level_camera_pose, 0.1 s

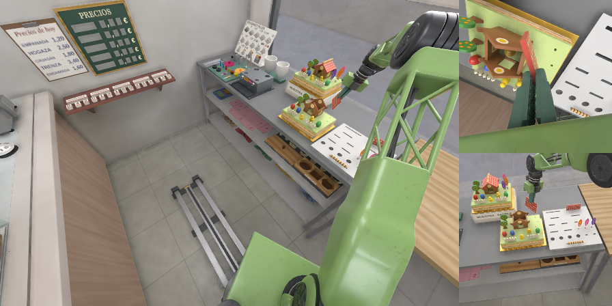R 632 584 856, -24 97 9, 91 26 -33, 4. Camera 760, 0 79 62, 100 0 0
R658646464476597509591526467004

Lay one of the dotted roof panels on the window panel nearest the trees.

R652643468473595515583531453002
